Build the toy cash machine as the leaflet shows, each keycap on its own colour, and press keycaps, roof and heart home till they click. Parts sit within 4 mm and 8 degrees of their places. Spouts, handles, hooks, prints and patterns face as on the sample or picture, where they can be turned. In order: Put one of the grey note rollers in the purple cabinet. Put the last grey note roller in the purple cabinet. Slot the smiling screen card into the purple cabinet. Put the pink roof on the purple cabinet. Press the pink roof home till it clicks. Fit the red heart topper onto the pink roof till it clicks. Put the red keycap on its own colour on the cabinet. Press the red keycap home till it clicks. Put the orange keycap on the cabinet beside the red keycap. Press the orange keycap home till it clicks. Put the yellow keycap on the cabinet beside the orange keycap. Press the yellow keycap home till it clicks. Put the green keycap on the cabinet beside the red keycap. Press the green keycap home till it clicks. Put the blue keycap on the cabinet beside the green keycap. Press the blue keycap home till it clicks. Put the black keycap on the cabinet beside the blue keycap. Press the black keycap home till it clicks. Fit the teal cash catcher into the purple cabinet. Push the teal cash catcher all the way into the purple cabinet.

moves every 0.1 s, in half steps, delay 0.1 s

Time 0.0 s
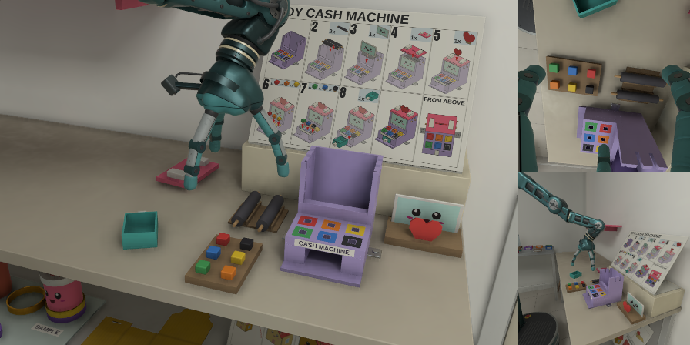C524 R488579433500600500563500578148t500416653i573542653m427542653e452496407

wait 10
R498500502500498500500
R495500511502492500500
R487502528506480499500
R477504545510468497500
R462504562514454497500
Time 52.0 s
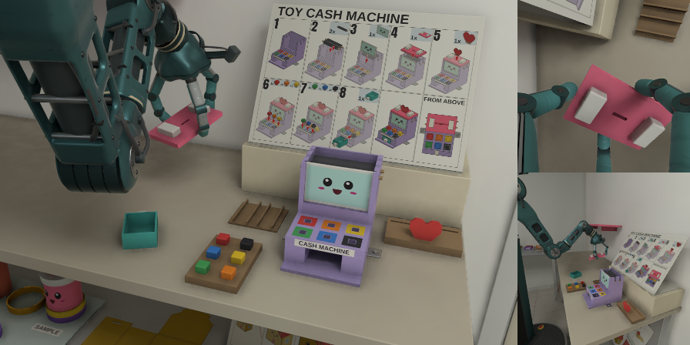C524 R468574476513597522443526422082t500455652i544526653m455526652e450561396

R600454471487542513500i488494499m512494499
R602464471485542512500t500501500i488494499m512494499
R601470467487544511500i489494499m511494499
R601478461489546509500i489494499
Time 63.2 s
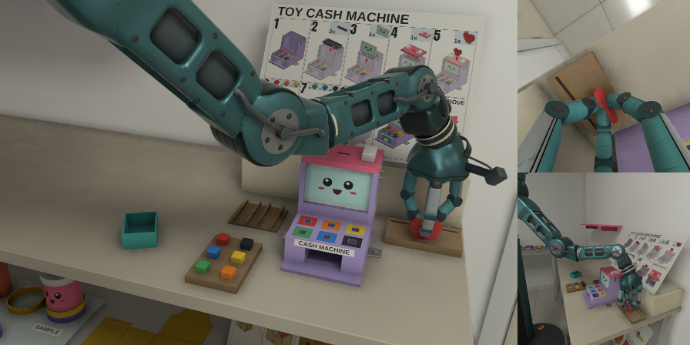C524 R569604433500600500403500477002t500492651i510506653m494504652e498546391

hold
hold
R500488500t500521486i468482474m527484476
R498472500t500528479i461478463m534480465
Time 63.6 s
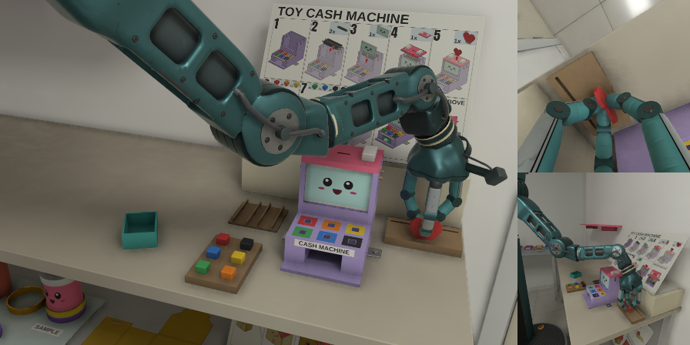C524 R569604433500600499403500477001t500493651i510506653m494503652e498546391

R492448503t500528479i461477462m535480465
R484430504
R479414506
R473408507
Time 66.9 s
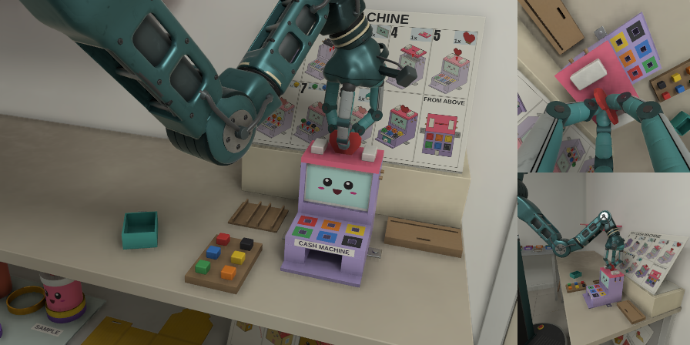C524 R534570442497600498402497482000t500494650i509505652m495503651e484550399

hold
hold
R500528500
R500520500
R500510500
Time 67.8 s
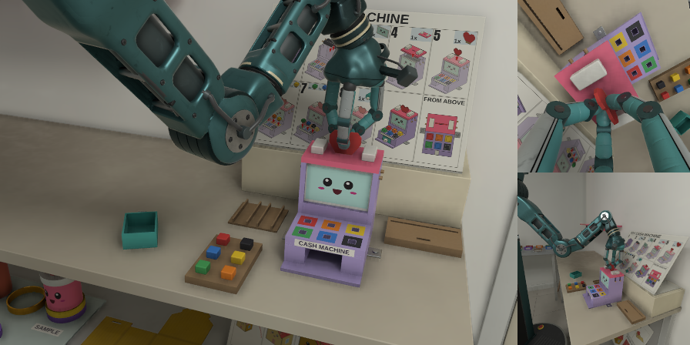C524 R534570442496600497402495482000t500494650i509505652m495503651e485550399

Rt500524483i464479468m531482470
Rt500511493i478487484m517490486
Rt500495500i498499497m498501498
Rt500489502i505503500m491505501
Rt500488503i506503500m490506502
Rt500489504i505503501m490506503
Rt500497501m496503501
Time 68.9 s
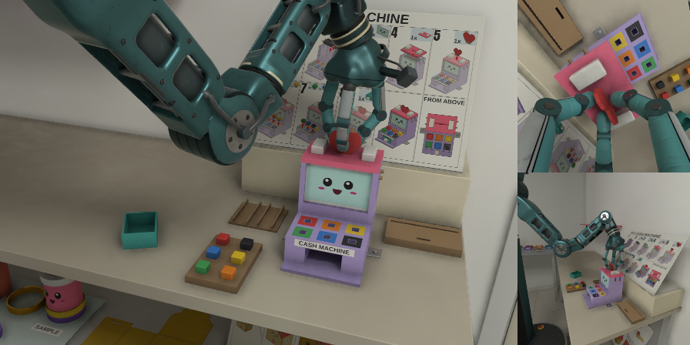C524 R534569442495600497402495482020t500482653i516509652m484509652e485550399

R451454513505498491500t500495500
R423476510507496487500
R405506494507496487500
R405534476505498489500
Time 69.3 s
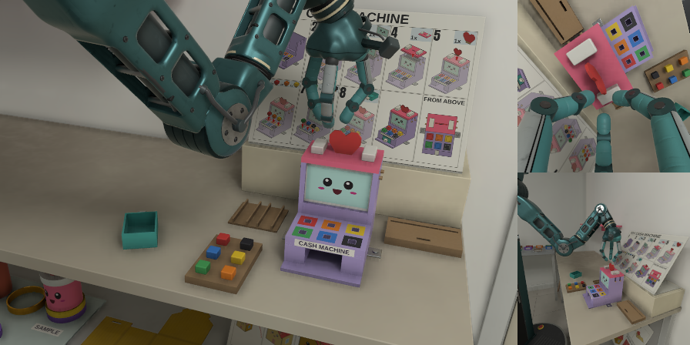C524 R525561444501600500402501480028t500478653i519511652m481511652e481550402

R416552463501498494500
R425564460500498500500
R432574463500500504500
R434580467499502506500
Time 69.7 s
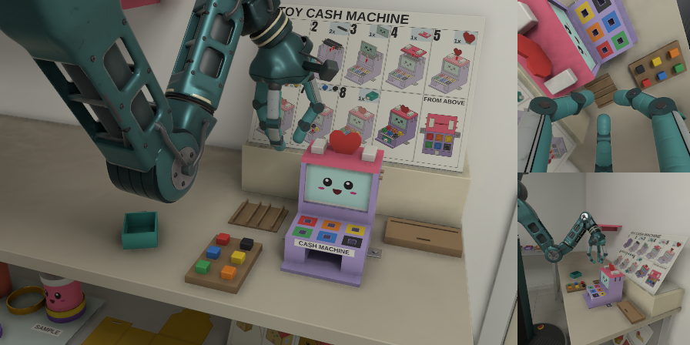C524 R509568438507600503403508479029t500478653i520511652m480511652e466562391

R437580470499502508500
R441584472501502508500
R445586474
R455578477502498502500
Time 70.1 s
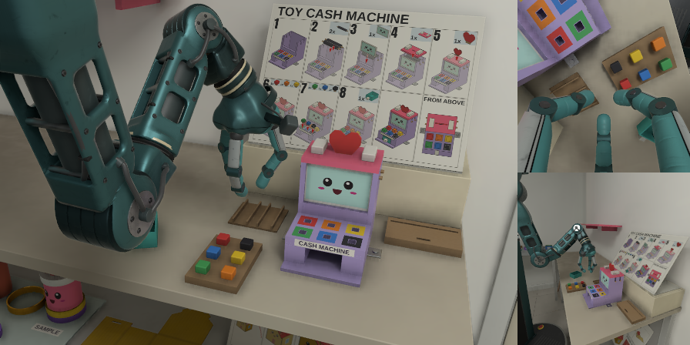C524 R493588430502600503402503480029t500478653i520511652m480511652e456569375

R470562483
R483540490504498502500
R491518495
hold
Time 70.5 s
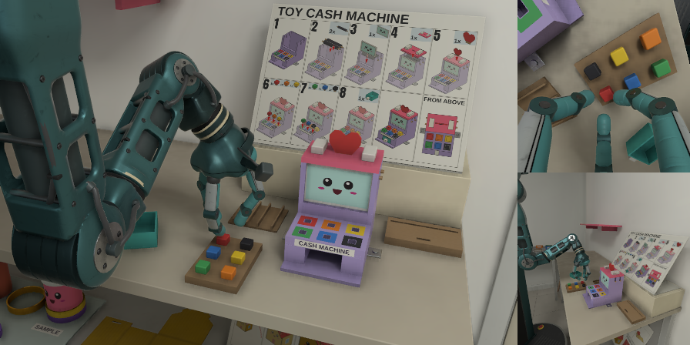C524 R486600427502600504402503479029t500478653i520511652m480511652e451571363

hold
hold
R500510502
R500520502500502500500
R500526500
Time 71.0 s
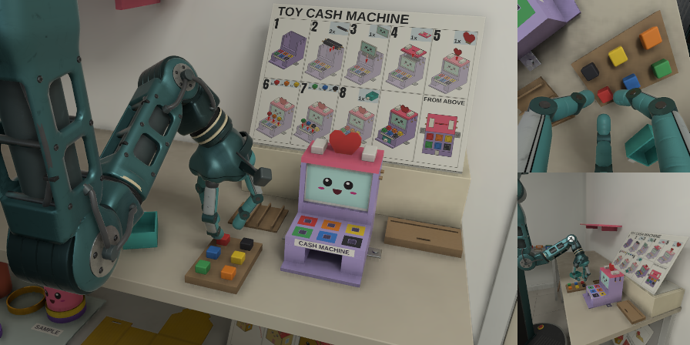C524 R486602427501600505402502479029t500478653i520511652m480511652e450571362

R500524500
R500516500
hold
hold
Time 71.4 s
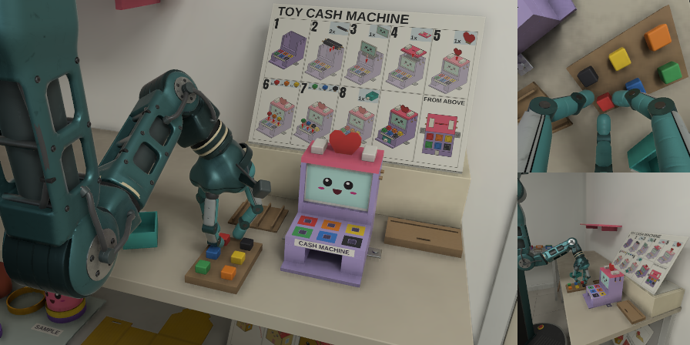C524 R486606427501600505402502480028t500478653i518511652m480511652e450571360

Rt500503500i500500501m502499500
Rt500506500i498499501m504498500
Ri498499501
Rt500506500i497498501m504498500
Rt500501499i501500500m504497500
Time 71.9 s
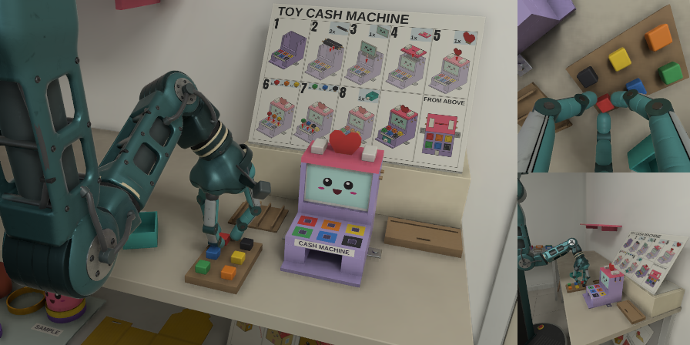C524 R486607427501600505402502480021t500482653i516509652m483510653e450571360

Rt500505497i495497497m506497497
Rt500510495i489493493m512493493
Rt500514493i484491491m516491490
hold
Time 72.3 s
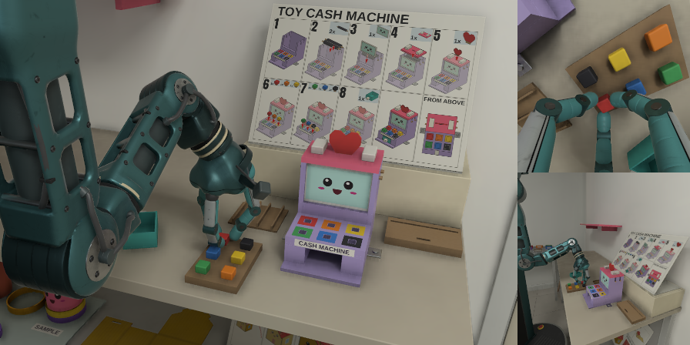C524 R486607427501600505402502480018t500483652i515509652m484509652e450571360

Rt500511495i488493494m513493493
Rt500509496i491495495m511494494
hold
hold
R500482500
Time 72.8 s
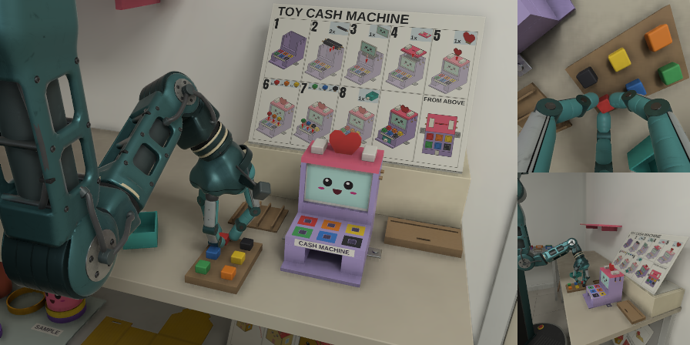C524 R486607427501600505402502480017t500484652i514508651m484509652e450571360

R504464500
R530454497504500502500
R560452494510500503500
R586460495515500505500
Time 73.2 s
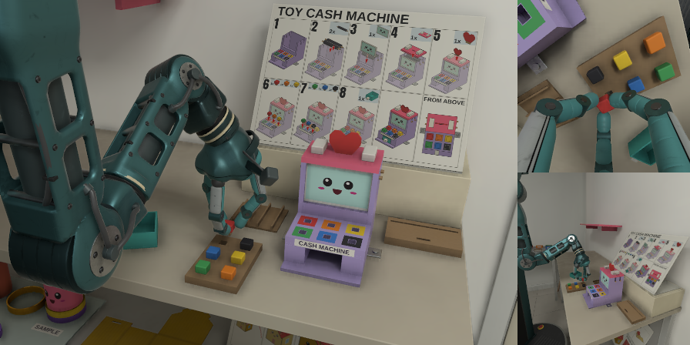C524 R490600426501600507402502480017t500484652i514508651m484509652e451571362

R601472502517500504500
R605480505517500504500
R599484508515500505500t500510496i489494495m513493493
R577494508510500503500t500511495i487493494m514492492
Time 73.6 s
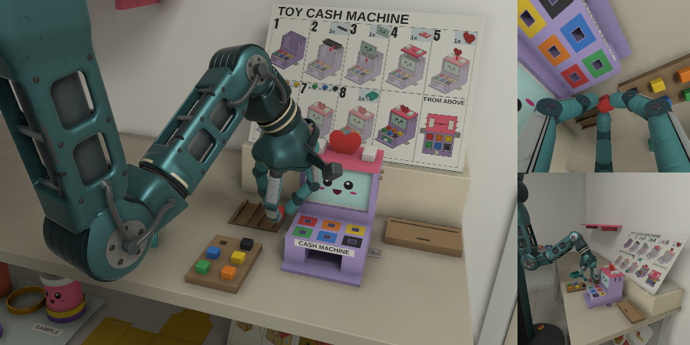C524 R510594427496598519402500480017t500484652i514508651m484509652e457570367

R555506508506500501500t500510495i489494494m513493493
R527508505t500509496i491495495m511494494
R508504501502500500500
hold
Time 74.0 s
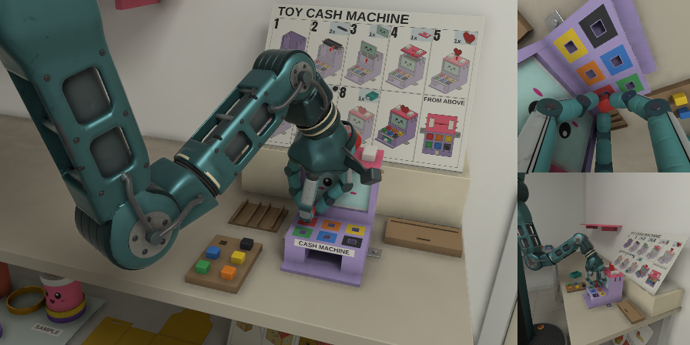C524 R520594428495597523402499480017t500484652i514508651m484509652e464568371

hold
R498504500500504500500
R500508500498508500500
R502510498
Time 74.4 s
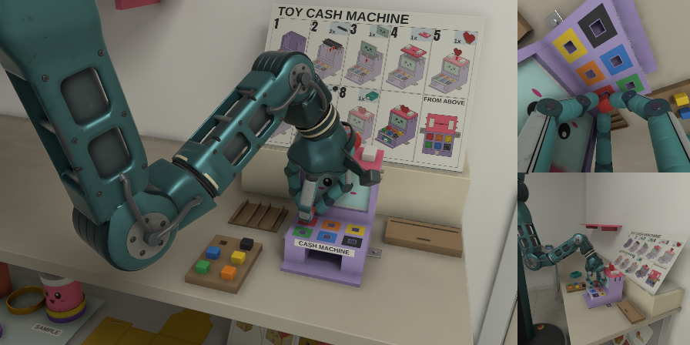C524 R520595428495597524402500481017t500484652i514508651m484509652e463568371

R502506496
R502506496500500496500i490494495m512493494
R500504500497500492500m511493494
R494504503495500486500m512493494
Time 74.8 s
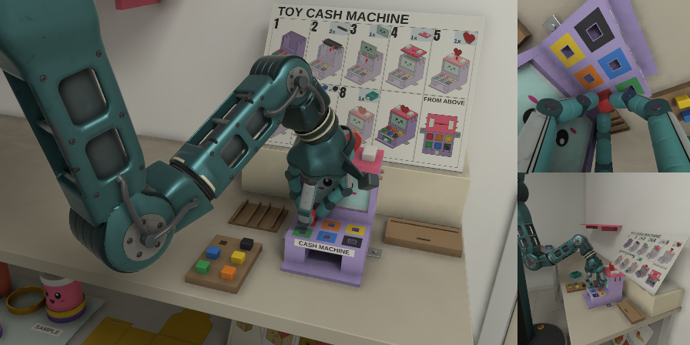C524 R520596428496597523401500483017t500484652i514508651m484509652e463569370

R492506503494500481500t500511495i488493494m514492493
R494506503496500484500t500512494i487492493m515491491
Rt500509496i491495496m511493494
R500500500t500510495i490494495m513492493
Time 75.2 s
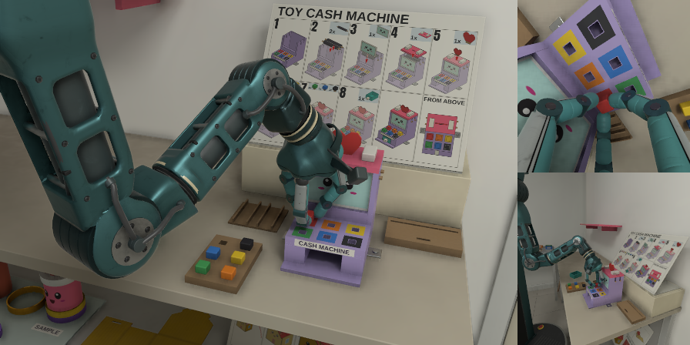C524 R520597428508598520402511483017t500484652i514508651m485509652e459569368

Rt500511495i488493494m514491492
Rt500509496i490495495m512493494
Rt500503499i497498499m504498499
Rt500499500i501500500m499500500
Rt500499500i501501500m499501500
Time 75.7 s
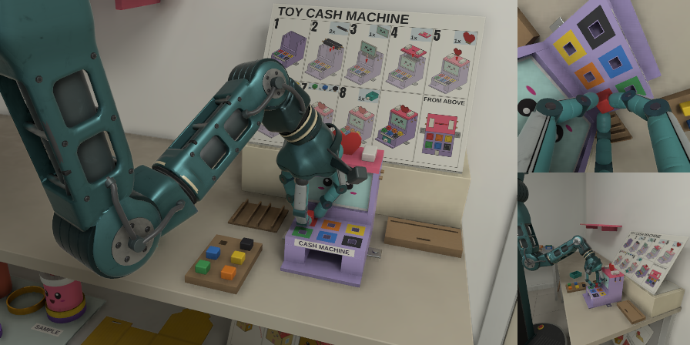C524 R520597428507598520402511483018t500483652i514508651m484509652e459569368

Rt500498500i502501500m499501500
Rt500498499i502501500m498501499
Rt500498499i502501500
Rt500498500
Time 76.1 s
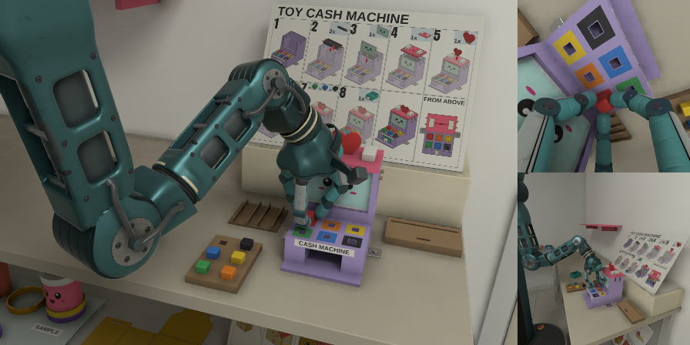C524 R520597428507598520402511483022t500481653i516509651m482510652e459569368

R500498500t500497500i503502500m498501500
R498486496500498500500i503502501
R497474494500494500500t500498500i503502501m499501501
R500476496
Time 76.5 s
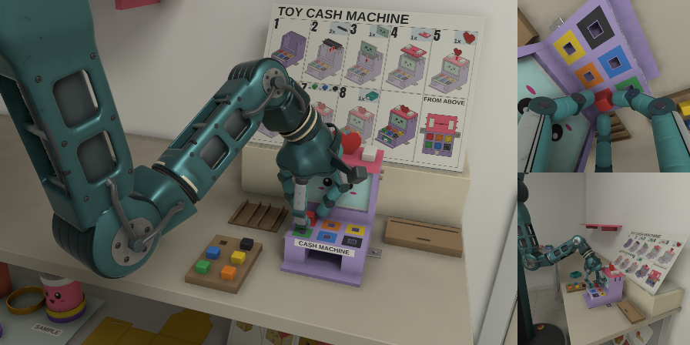C524 R519597428507598520402511483027t500478652i518510651m481511652e459569368

R500486498t500502501i499499501m501499501
R500494500500498500500t500504500i496498500m504498500
Rt500505500m505497500
Rt500505500i495497500m505497500
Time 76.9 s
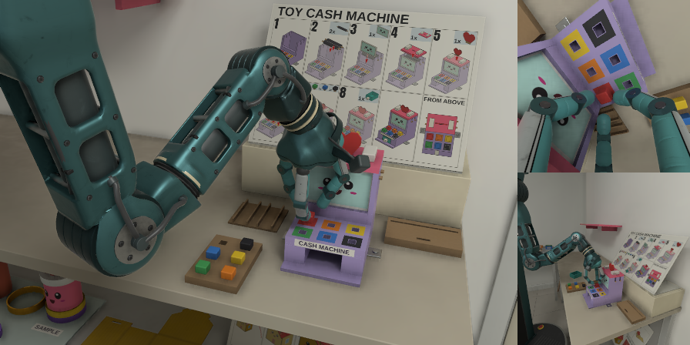C524 R519592428507598520403511480028t500478653i519511653m480511653e460569369

R500500502t500505500i496498500m505497500
Rt500505500i496498500m505497500
R500502502t500505500i495497500m505497500
R500508500t500505500m505497500
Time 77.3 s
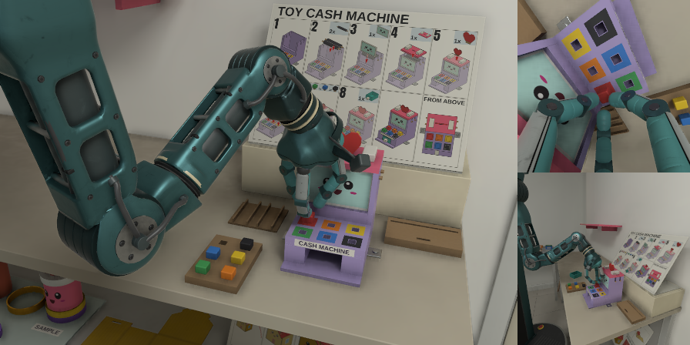C524 R519592428507598520403511479016t500484652i514508653m486508653e460569369

R500514500t500501499i499499499m502499499
R500518500t500504498i494497497m506496497
R500522500t500501500i498499500m501499500
R500524500t500503499i496498498m505497498
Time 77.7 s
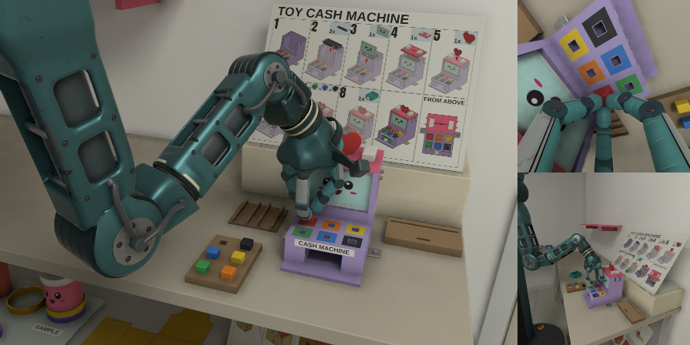C524 R519594428507598520403511479006t500489652i510506652m491505652e459569368

R502532500t500506497i490494495m511494494
R502532500498500502500t500511494i485491491m516491490
hold
Rt500507496
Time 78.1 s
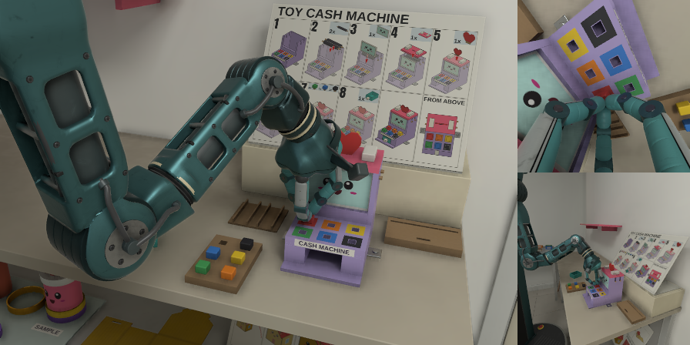C524 R519595428508597522403512479001t500494650i509505651m491505651e459569368

hold
R502528502
R502510502
R496492498t500505497
